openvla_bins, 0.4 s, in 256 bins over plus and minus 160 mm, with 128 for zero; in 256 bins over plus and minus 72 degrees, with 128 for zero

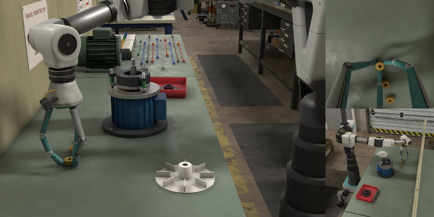R -230 126 1031, 1 95 32, -71 -22 67, 27, tips 0 -19 199, 17 10 199, -17 10 199. Base. Camera 466, -1 -95 -32

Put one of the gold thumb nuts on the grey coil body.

128 128 128 128 128 128 13 128 133 127 122 125 126 135 123 126 128 128 128
